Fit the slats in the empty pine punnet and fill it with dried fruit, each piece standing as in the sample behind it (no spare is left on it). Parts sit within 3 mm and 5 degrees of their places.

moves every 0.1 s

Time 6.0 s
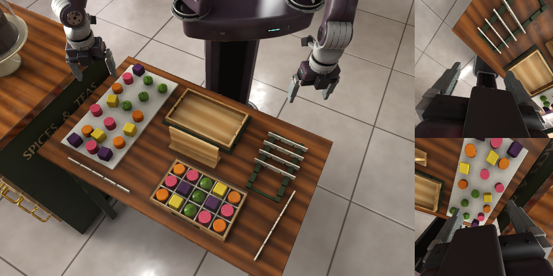C558 R415677415500600500401500490094e451568442 L574678394501600500400501490094e577564434

R501499501 L501499501
B502499495
B507497482
B513495465
B519492450
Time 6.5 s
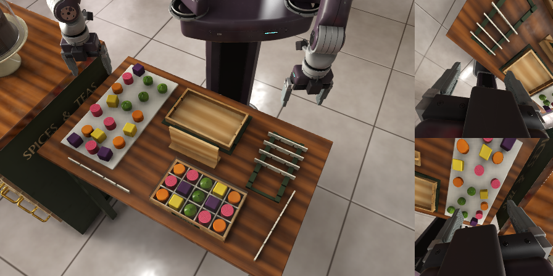C558 R409677420500600500400500497094e447568444 L567678388500600500400501498094e573564429

B523490440
B524489435
B524489435
B522490441
B518492451
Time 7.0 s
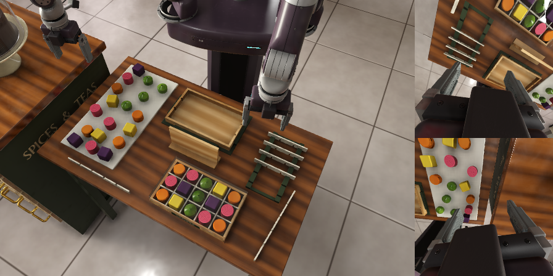C558 R391678437500600500402500520094e435568452 L537678369501600500402501520094e553564408

B512495466
B506498483
hold
hold
hold
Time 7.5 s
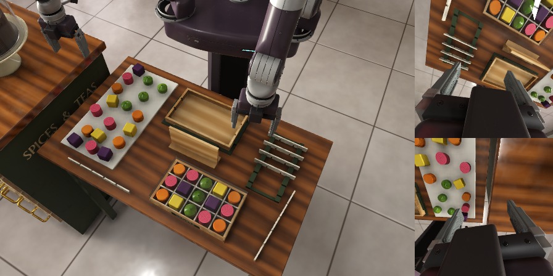C558 R389677441500600500403500524094e432568454 L532678367501600500403501525094e547564404

hold
R502503493500497500500 L503504493500503500500
R505505485500493500500 L507508485500506501500
R508509473500488500500 L512515473500510501500
R510513464500484500460 L516520463499513500500
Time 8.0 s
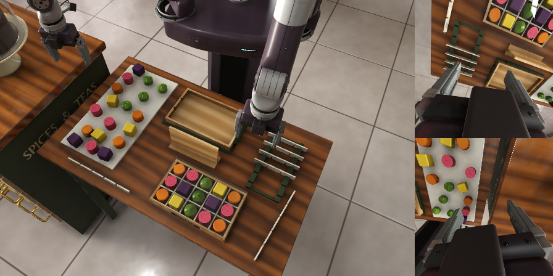C558 R390681433500600501401500511094e431569450 L535683358500600501407500536094e548568398

R511516459499482500460 L518524458499515500500
R511517457499481500460 L518525458499516500500
R512517457499481500460 L516530463499514500500
R512516458499481500466 L514535470499511500500
R512517458499481500500 L509536483499507500500
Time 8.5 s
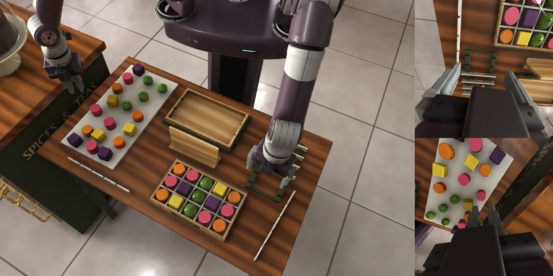C558 R396690410500600501403500476020e429577436 L542699339500600501418499557094e551585381

R511517458499481500500 L504533494
R511516458499481500500 L502525499
R511516459499481500500 L501516501
R511516459499481500500 L501507501
R511517458499481500500
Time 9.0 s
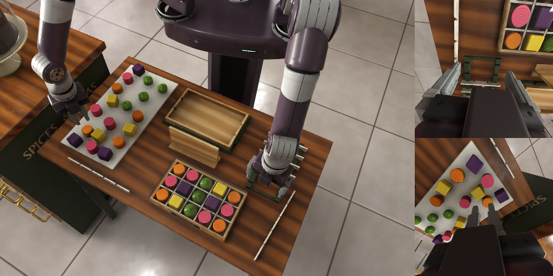C558 R401699389500600501415501447020e430588421 L542709338500600501419499558094e550594376

R511516458498481500500
R511517458498481500500
R511516458499481500500
R511518458499481500500
R510523462499483500500
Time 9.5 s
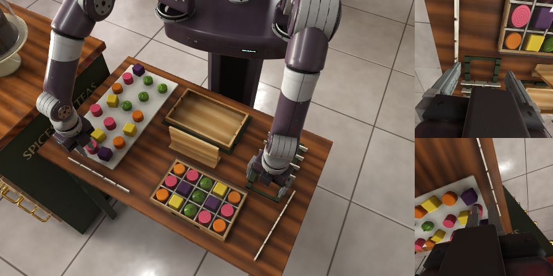C558 R406709364500600501441501419020e433603407 L543709338500600500419500558094e550594376

R508529469499486500500
R506534481498491501500
R503534492498496501500
R501526498
R500516501499500500500
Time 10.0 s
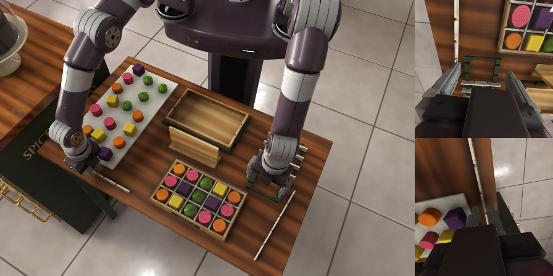C558 R408725356500600500451500413020e434621401 L543709338500600500419500558094e550594376

R500507501
R500502501
hold
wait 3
R501498502
hold
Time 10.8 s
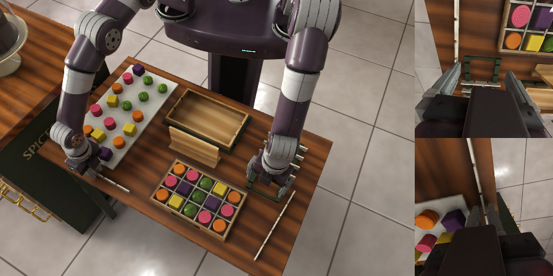C558 R408727356500600500451500413020e434623401 L543709338500600500419500558094e550594376

R501498502 L501498501
hold
hold
hold
R503500498
R506502496
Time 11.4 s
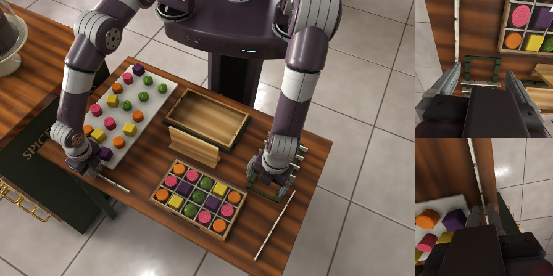C558 R409727356500600500451500413020e434622400 L543709338500600500419500558094e551594376

R506506497500499500500
R504508499
R502508500
R500506501
R500503501
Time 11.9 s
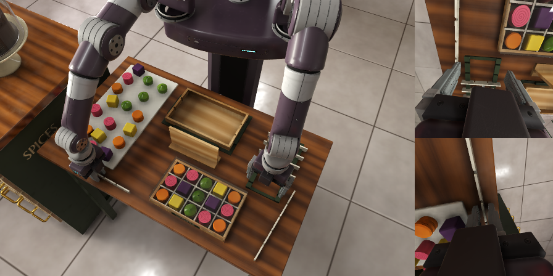C558 R410730355500600500452500412020e435627400 L543709338500600500419500558094e550594376

hold
hold
R501499501500500500480
R501499501
hold
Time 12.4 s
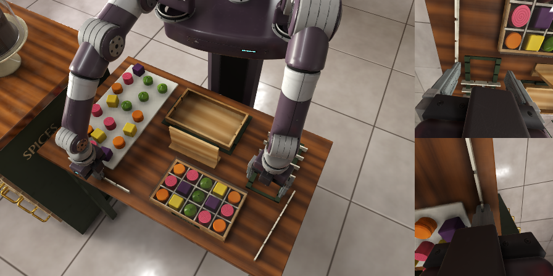C558 R410731355500600500452500412004e435627400 L543709338500600500419500558094e551594376

hold
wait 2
R501489501
R500478501
R500462501
R502451501
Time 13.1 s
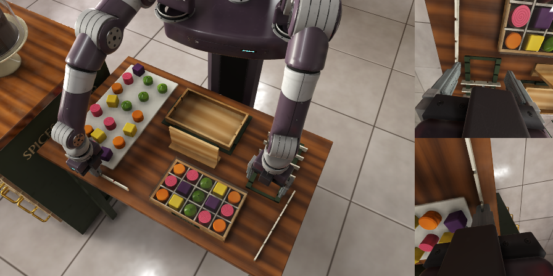C558 R410722355500600500452500412004e435619400 L543709338500600500419500558094e550594376

R505447503
R510450506
R522462513
R534476520
R543488526
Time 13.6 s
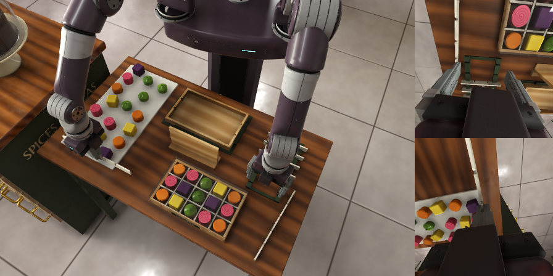C558 R419701360500600499452499412004e441596405 L543709338500600501419500558094e551594376

R548496529
R551499530
R551499530
R550499530
R550500530
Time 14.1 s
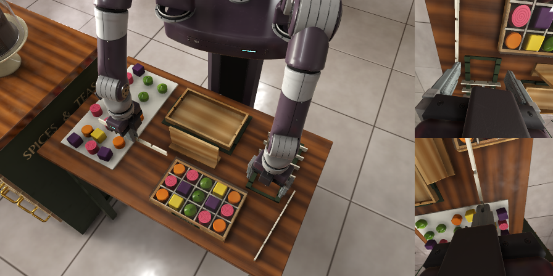C558 R445700375499600500452499412004e455584411 L543709338500600500419500558094e550594376

R550500529
R550500529
R550500530
R550500530
R550499530
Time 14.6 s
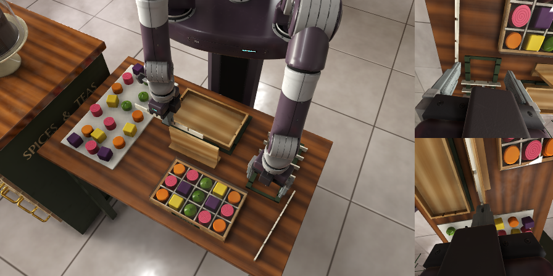C558 R471700390499600500452499412004e472578416 L543709338500600500419500558094e550594376

R549500530
R548501529
R545505527500501499500
R535517522
R523529515501500499500
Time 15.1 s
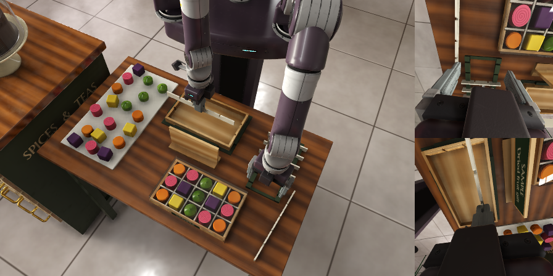C558 R494704404499600499451499413004e489579420 L543709338500600500419500558094e550594376

R511536508501500500500 L499500501
R503537504501500502500
R500528502
R499517502
R499508502
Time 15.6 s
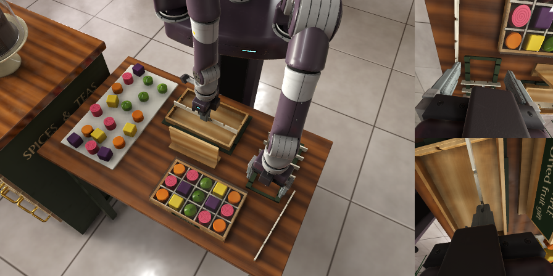C558 R497719406498600501451500413004e494594416 L543709338500600500419500558094e550594376

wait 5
R500500501
hold
hold
hold
R499500502
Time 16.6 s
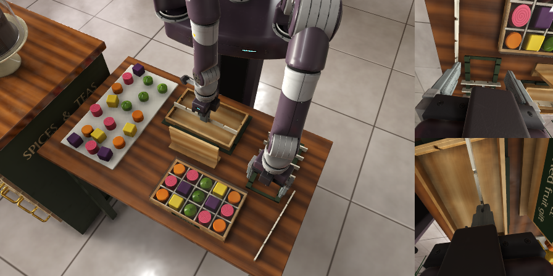C558 R497720406498600501451500413004e494595416 L543709338500600500419500558094e550594376

R498501503
R497501505
R497501505500500499500
R498503503
R499505502
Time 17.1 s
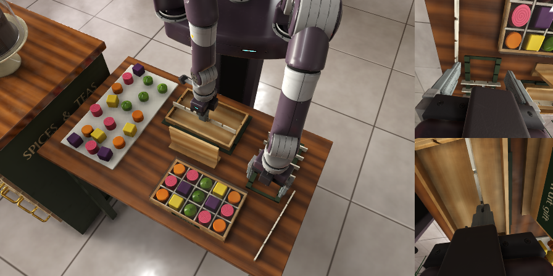C558 R496722407499600501451501413004e493595415 L543709338500600500419500558094e550594376

R499504501
R499503501
R500503501
R500504501
R501502501
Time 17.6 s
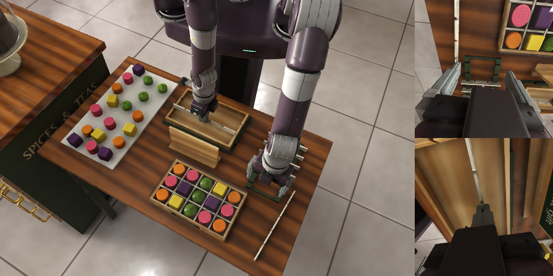C558 R496724407499600501451501413004e493598415 L543709338500600500419500558094e550594376

R501501500500500501500
R501502500
R500503501499500499500
R499504501499500498500
R499504501
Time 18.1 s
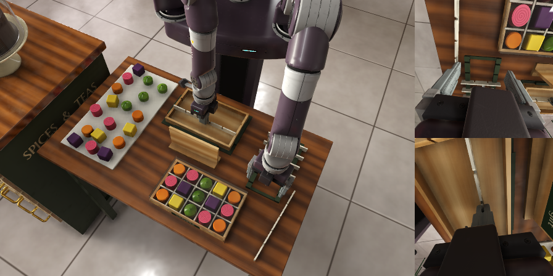C558 R496726407500600501451501413004e493600415 L543709338500600500419500558094e550594376

R499505501499500499500
R500505501
R500505502
R500505502
R500504501
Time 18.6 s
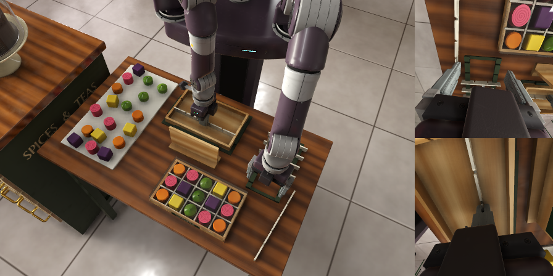C558 R496729407501600500451500413004e493603415 L543709338500600500419500558094e550594376

hold
hold
R499500501500500500515 L502500492
R499499501500500500513 L505501481
R500491501 L509503468
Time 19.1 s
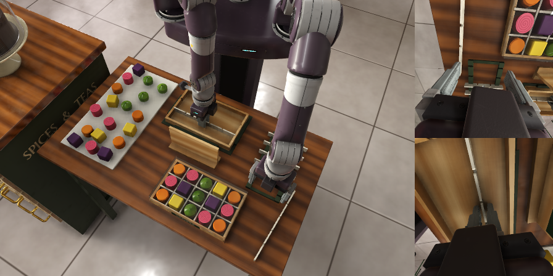C558 R496729408500600500451500413017e493603415 L544710332500600501419499558094e551596374

R500481500 L512505458499501500460
R500466501 L513511459499501500460
R498456502 L510519466499500500460
R489456505500501501500 L506527479499499499460
R478464508501503501500 L502532491499500499468
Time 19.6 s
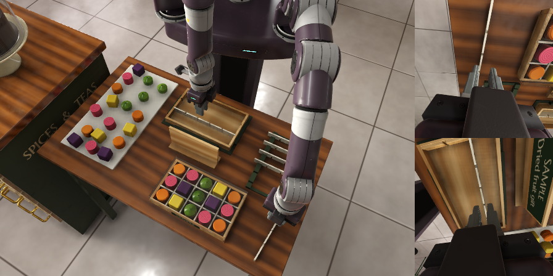C558 R493709408500600499450499413017e491585417 L549720315500600501419500558021e555615367

R464477512501504500500 L500526499
R453489515501506500500 L499517501
R447496517500507501500 L499508501
R446498517500506501500
R446498518500506501500
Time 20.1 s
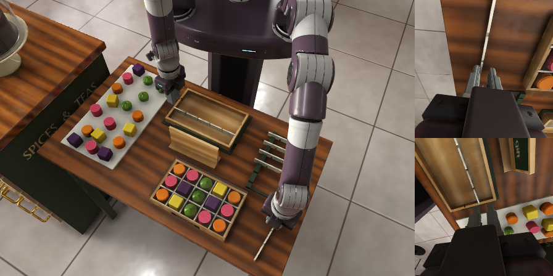C558 R468705416501600500442501419017e470579423 L549727314500600500419500558021e555623366

R447498517501507501500
R446498516501507502500
R448499516500506502500
R453500515500506502500
R461501513501505502500
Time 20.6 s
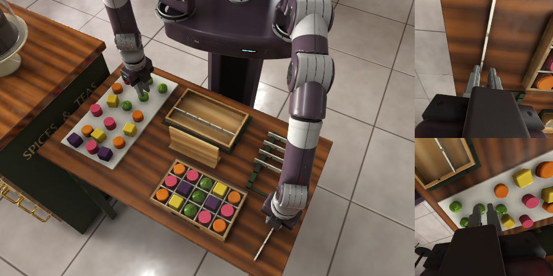C558 R443706424501600500433501426017e447579430 L549727314501600500419500558021e555623366

R474504508501503502500
R485505505
R494503503500501501500
hold
hold
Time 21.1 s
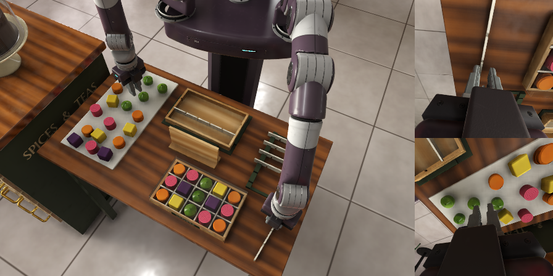C558 R437708426501600500431500428017e442581432 L549727314500600500419500558021e555623366

hold
hold
L504501500
L507503499
L506507499
L503510500
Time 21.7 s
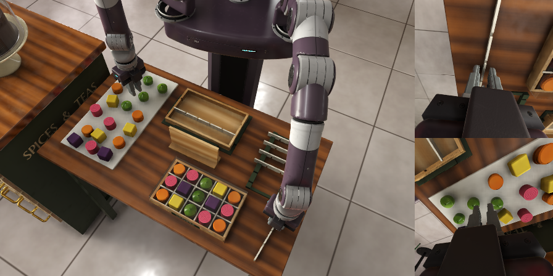C558 R437707426500600500431500428017e442581432 L551728314500600500419500558021e556625365

L501510501
L500507501
hold
hold
hold
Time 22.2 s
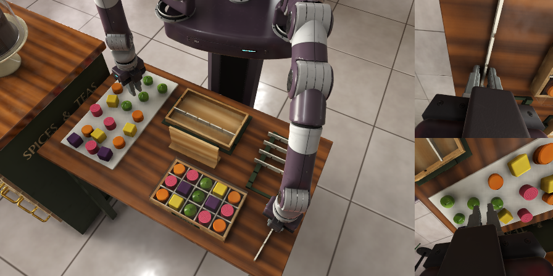C558 R437707426500600500431500428017e442581432 L551732314501600500419500558021e556628365

L500499501500500501480
hold
hold
hold
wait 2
L500490501
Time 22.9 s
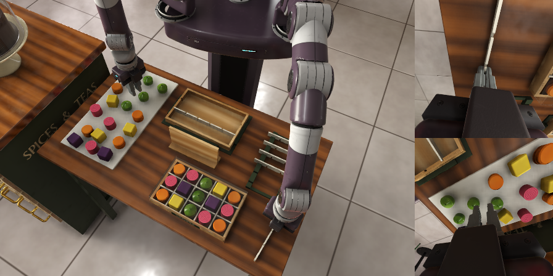C558 R437708426500600500431500428017e442581432 L551732314500600500419500558004e556628365

L500481502499499499500
L498470507500497499500
L494465514501494500500
L489472524501489500500
L485483533501485500500
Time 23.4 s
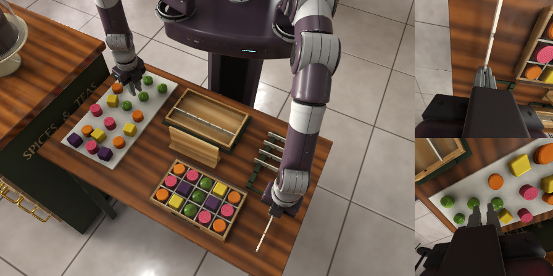C558 R437708426500600500431500428017e442581432 L548718321501600499412501548004e554611368

L483493538501483500500
L482497540501481501500
L482499541501481501500
L482500541501481500500
L482500541501481500500
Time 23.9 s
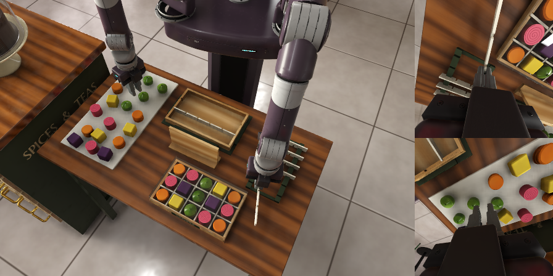C558 R437708426500600500431500428017e442581432 L538717342501600500401501515004e547599375

L482500541500482500500
L482500541500482501500
L481500541501481501500
L482500541501481500500
L482500540501482500500
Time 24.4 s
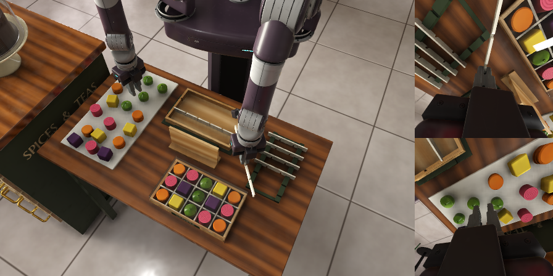C558 R437708426500600500431500428017e442581432 L528717364501600499402501481004e538594383

L482500540501481501500
L482500541500481501500
L482500541500482501500
L481500541501482500500
L481500541501481500500
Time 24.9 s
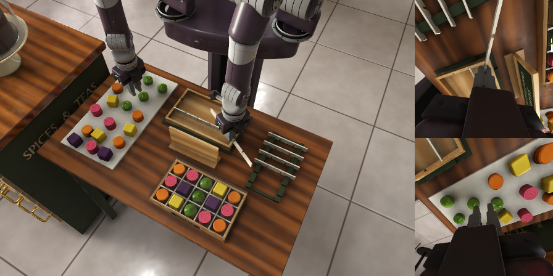C558 R437708426500600500431500428017e442581432 L518717386500600500414500449004e526591394

L482500540500481500500
L482499541500481500500
L481499540500482500500
L480499539500482501500
L481499539501482501500
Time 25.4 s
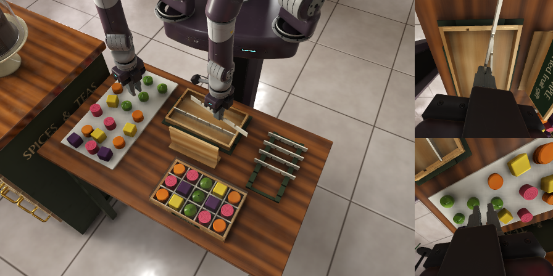C558 R437708426500600500431500428017e442581432 L509717407501600499437499422004e514591409

L483501535502484502500
L485505529503487503500
L490508518503492503500
L495508509502496502500e510512511
L497505503e505507505
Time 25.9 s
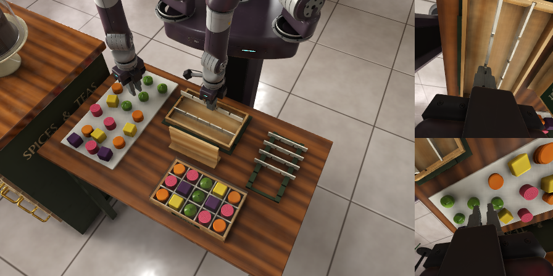C558 R437708426500600500431500428017e442581432 L504721418498600502451500413004e517595422

Le501502502
L501500500500500500500
L501500500
hold
hold
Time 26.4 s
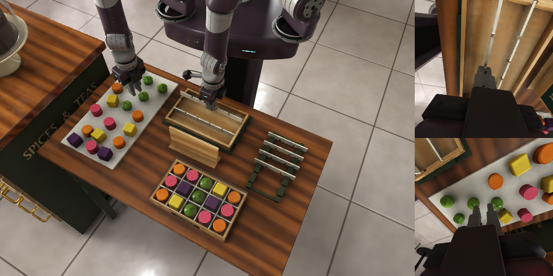C558 R437708426500600500431500428017e442581432 L503721418498600502451500413004e517596422

L501501499499500499500
L501502497499500498500
L501503498
L500503499
L501504501
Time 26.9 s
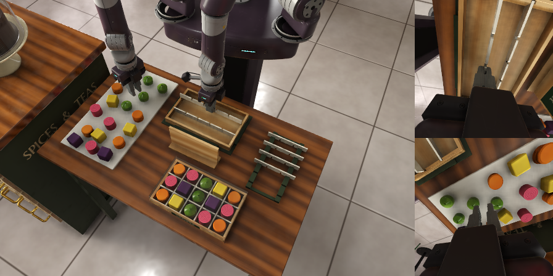C558 R437708426500600500431500428017e442581432 L503723417500600501451501413004e513597421

L502504501
L501503501
L501503500
L502502500
L502501499
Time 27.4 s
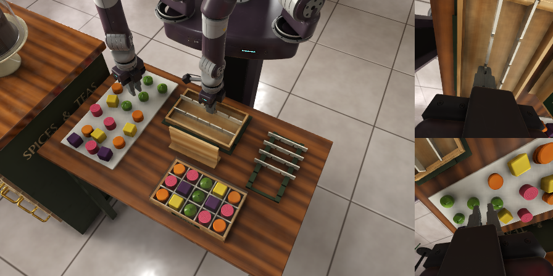C558 R437708426500600500431500428017e442581432 L503725417500600501451501413004e513599421

L502501500
L502503501500500499500
L501504501499500498500
L501505500
L500505500
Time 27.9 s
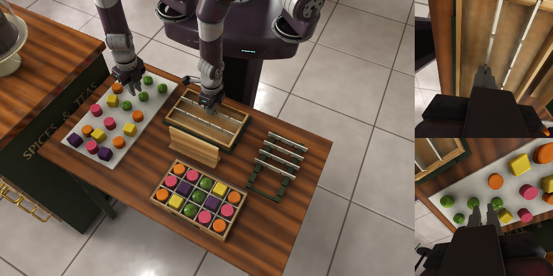C558 R437708426500600500431500428017e442581432 L503727417502600500451501413004e509600420

L501505500
L501505500499500500500
L501505500
L501504501500500500500
hold
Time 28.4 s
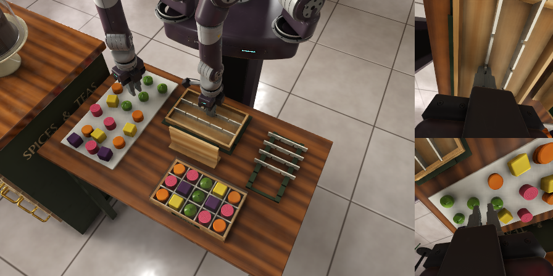C558 R437708426500600500431500428017e442581432 L503729417502600500451501413004e508603420

hold
L501500500500500500514
L501500500500500500513
hold
hold
L501498501
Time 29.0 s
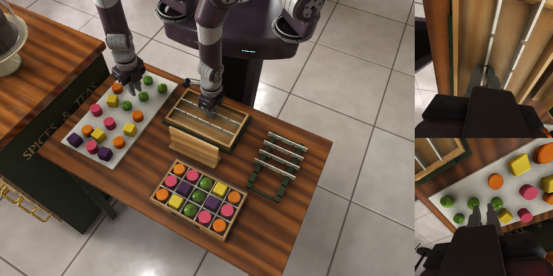C558 R437708426500600500431500428017e442581432 L503729417502600500451501413017e508603420

L501491501500500501500
L501482500500500502500
L500473500
L501469501
L501475501
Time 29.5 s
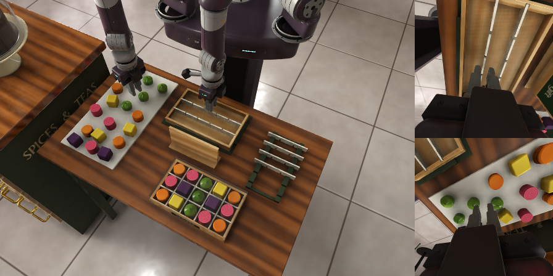C558 R437708426500600500431500428017e442581432 L503717417500600500451499413017e512593421

L501484500
L502493500
L502498501
hold
hold
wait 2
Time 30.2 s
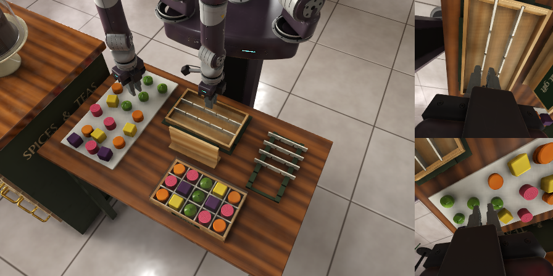C558 R437708426500600500431500428017e442581432 L503715417500600500451500413017e511589420

B496500500
B483499499
B469497499
B461496500
B464497500
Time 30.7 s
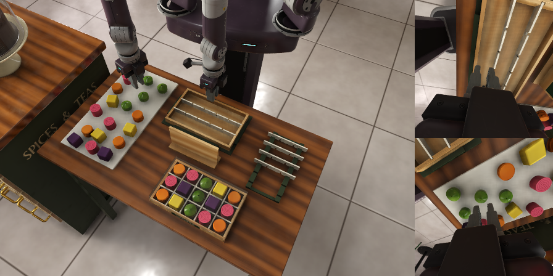C558 R439708437500600500431500428017e444581444 L505715428500600500451500413017e513588432

B476498500
hold
hold
L500501494
hold
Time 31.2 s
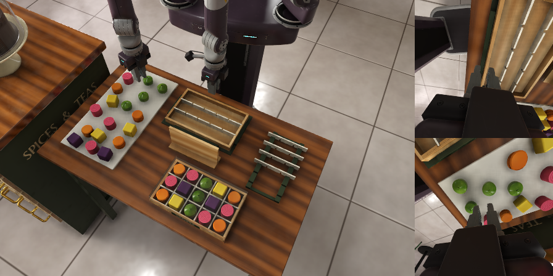C558 R439708442500600500431501428017e445581449 L506715432500600500451500413017e514589437

hold
hold
hold
hold
L508500493
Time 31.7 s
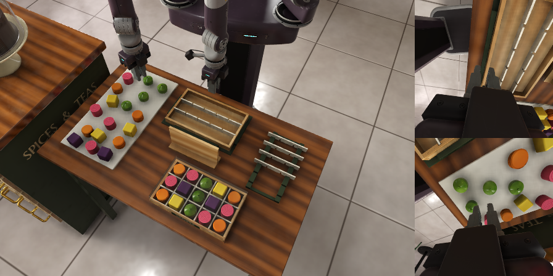C558 R439708443500600500431500428017e444581449 L506715434500600500451500413017e514589437

L517499485
L527499475
L536500467500500500504
L541500462
L543500460
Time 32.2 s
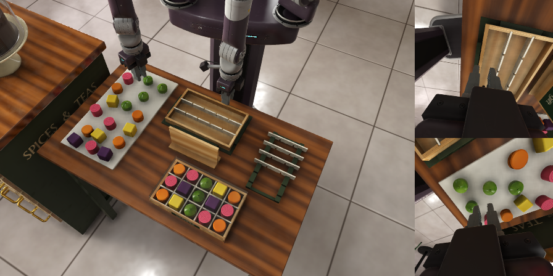C558 R440708443500600500431500428017e444581449 L518715421500600501451501413021e529589426

L544501460
L544501461
L544501463
L544501463
L545501462
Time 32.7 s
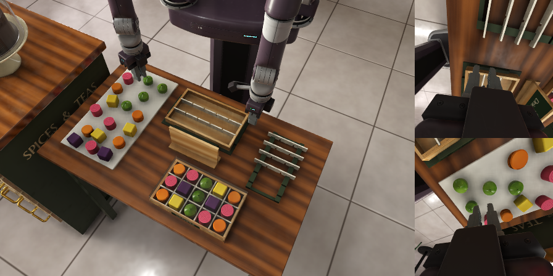C558 R440708443500600500431500428017e444581449 L542715398499600501451501413021e547589410

L544501461
L543501461
L540502464
L531511472
L521520481
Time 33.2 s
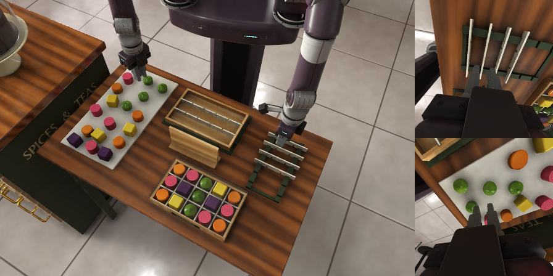C558 R440707443500600500431500428017e444581449 L562717379499600501451501413021e564594400

L511520490
L505516497
L501508500
hold
hold
